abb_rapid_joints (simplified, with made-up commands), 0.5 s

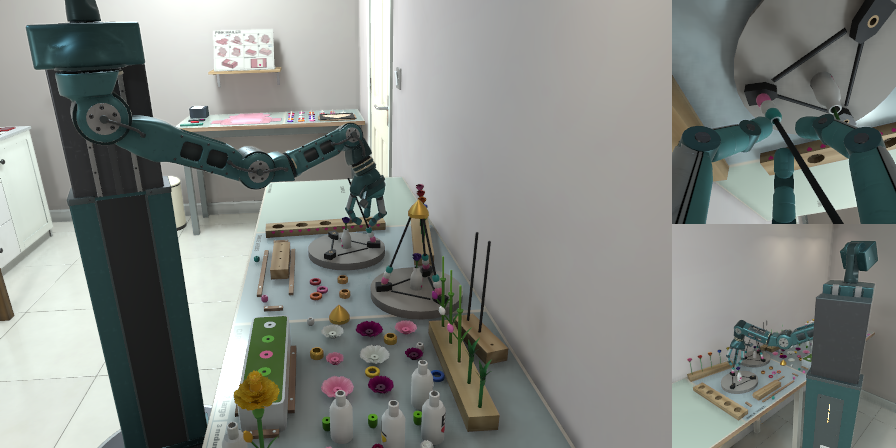R joints -97 57 49 -20 -85 -110, 0 617 111, -31 8 -95, -84 -49 23, 25, tips 0 -21 153, 18 10 153, -18 10 152. Torso joints 626. Base. Camera 1226 69 620, -87 33 -36, 36 93 -3
MoveAbsJ [-96.9,57.2,49.3,-20.3,-85.4,-109.7], v10, fine, tool0;
g_MoveTo 24.5;
Set_thumb [0.0,-20.6,152.7];
Set_index [17.7,10.2,152.7];
Set_middle [-17.8,10.3,152.4];
Set_torso [626.1];
Set_base [0.0,0.0,0.0];

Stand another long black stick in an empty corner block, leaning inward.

MoveAbsJ [-93.0,55.1,60.2,-21.0,-94.0,-114.7], v150, fine, tool0;
g_MoveTo 24.4;
Set_thumb [0.0,-19.9,152.7];
Set_index [17.5,9.9,152.7];
Set_middle [-17.6,10.0,152.4];
Set_base [-0.2,0.0,0.0];
